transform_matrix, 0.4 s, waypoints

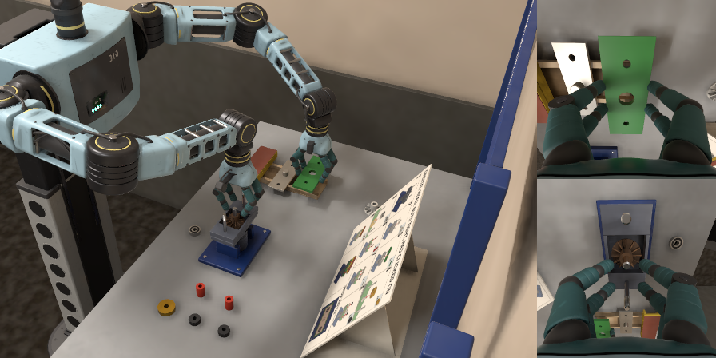R 452 19 128, 0 0 -100, -100 0 0, 32, tips 19 -24 131, 19 24 131, -19 24 131, -19 -24 131. L 539 296 62, -1 -1 -100, 100 -1 -1, 52, tips 19 34 130, 19 -34 131, -19 -34 131, -19 34 131. Base. Camera 942 -877 1035, -32 71 -63, 90 43 1
right matrix: -0.003 -1.000 0.000 0.452 -1.000 0.003 -0.004 0.019 0.004 0.000 -1.000 0.128; gripper: 0.032; thumb: 0.019 -0.024 0.131; index: 0.019 0.024 0.131; middle: -0.019 0.024 0.131; ring: -0.019 -0.024 0.131
left matrix: 0.005 1.000 -0.010 0.539 1.000 -0.005 -0.010 0.296 -0.010 -0.010 -1.000 0.062; gripper: 0.052; thumb: 0.019 0.034 0.130; index: 0.019 -0.034 0.131; middle: -0.019 -0.034 0.131; ring: -0.019 0.034 0.131
base: 0.000 0.000 0.000

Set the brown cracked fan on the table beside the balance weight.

right matrix: -0.003 -1.000 0.003 0.452 -1.000 0.003 -0.002 0.018 0.002 -0.003 -1.000 0.115; middle: -0.019 0.025 0.131
left matrix: 0.005 1.000 -0.002 0.540 1.000 -0.005 -0.005 0.298 -0.005 -0.002 -1.000 0.028; gripper: 0.037; thumb: 0.019 0.017 0.127; index: 0.019 -0.006 0.122; middle: -0.019 -0.006 0.123; ring: -0.019 0.004 0.122
